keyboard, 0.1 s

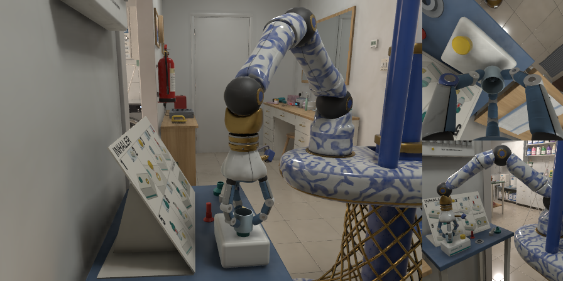R 66 291 573, 2 100 0, 26 -1 -96, 32, tips 0 -24 144, 20 13 145, -20 13 144. Base. Camera 390, 0 21 98, 100 0 0

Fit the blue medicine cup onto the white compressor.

> r1 w1 x2
